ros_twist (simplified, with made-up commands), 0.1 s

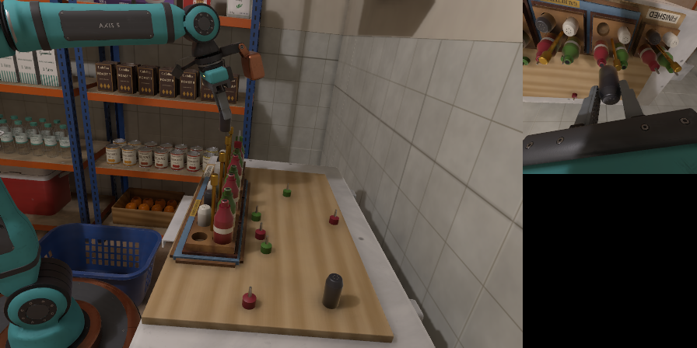R 492 218 264, 30 13 -94, -40 91 0, 30. Camera 603 -657 472, 0 92 -39, 99 4 9

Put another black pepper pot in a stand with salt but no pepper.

twist: {linear: {x: -0.001, y: 0.002, z: -0.189}, angular: {x: 0.00, y: 0.00, z: 0.00}}
gripper: {position: 0.022}
